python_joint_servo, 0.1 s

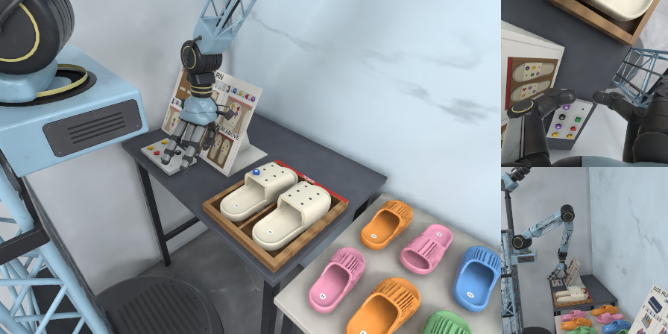R joints 26 59 41 140 89 -36 74, 390 75 886, -15 -4 -99, -92 -37 15, 26, tips 0 -26 158, 30 125 157, 0 23 160, -30 125 156. Torso joints 670. Camera -1 -584 1399, 53 59 -61, 75 -67 1
arm.servo_j([0.454, 1.021, 0.710, 2.448, 1.548, -0.632, 1.291])
arm.gripper.move(0.026)
arm.move_thumb(0.000, -0.026, 0.158)
arm.move_index(0.030, 0.125, 0.157)
arm.move_middle(0.000, 0.023, 0.160)
arm.move_ring(-0.030, 0.125, 0.156)
torso.move(0.670)

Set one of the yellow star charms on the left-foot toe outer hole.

arm.servo_j([0.321, 1.061, 0.731, 2.442, 1.507, -0.693, 1.154])
arm.move_thumb(0.000, -0.025, 0.158)
arm.move_index(0.030, 0.124, 0.157)
arm.move_ring(-0.030, 0.126, 0.156)
